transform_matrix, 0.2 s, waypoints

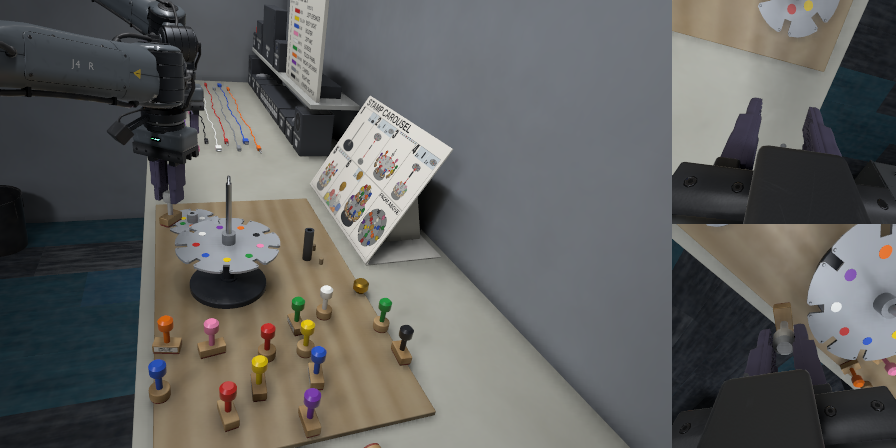R 145 -84 168, 0 0 -100, 88 -47 0, 21. L 143 205 170, 0 0 -100, -98 -20 0, 42. Base. Camera 246 -852 537, 23 85 -48, 97 -20 11
right matrix: 0.475 0.880 -0.001 0.145 0.880 -0.475 0.000 -0.084 0.000 -0.001 -1.000 0.168; gripper: 0.021
left matrix: 0.196 -0.981 0.001 0.143 -0.981 -0.196 -0.001 0.205 0.001 -0.001 -1.000 0.170; gripper: 0.042
base: 0.000 0.000 0.000

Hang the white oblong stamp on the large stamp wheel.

right matrix: 0.483 0.875 0.000 0.147 0.875 -0.483 0.001 -0.082 0.001 -0.001 -1.000 0.153; gripper: 0.000
left matrix: 0.196 -0.981 0.001 0.143 -0.981 -0.196 -0.003 0.203 0.003 0.000 -1.000 0.169
